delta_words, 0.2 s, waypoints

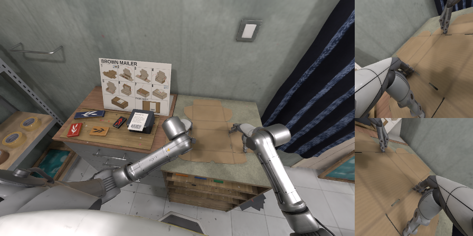R 317 655 393, -1 100 0, -26 0 97, 104, tips 9 -10 133, 25 113 135, 6 116 134, -11 113 131. L 44 654 418, -1 100 0, -42 0 -91, 104, tips 9 10 133, 25 -112 135, 6 -114 135, -11 -113 131. Base. Head 15 50. Camera 1540, 0 77 64, 100 0 0

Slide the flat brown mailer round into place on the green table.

R right 10 down 5 near 23 tipnear 2 cw 5i500500500m500491502r500500500 L right 13 down 5 away 3 tipnear 2 cw 6 tipleft 1t500500500m502502502 B500500500
